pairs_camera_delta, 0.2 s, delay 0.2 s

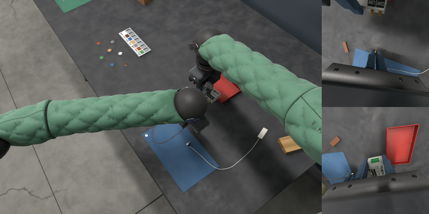R 151 -65 891, 9 53 85, 75 -59 29, 39. L 101 45 855, 14 24 96, 63 73 -28, 5. Camera 802, -9 -53 -84

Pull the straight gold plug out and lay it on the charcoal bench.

R: position x=+1 y=+0 z=+1 rotation rx=-0.1 ry=+0.0 rz=+0.0 grip=-10 | L: position x=+11 y=+4 z=+22 rotation rx=-11.5 ry=+3.6 rz=-3.8 grip=-5
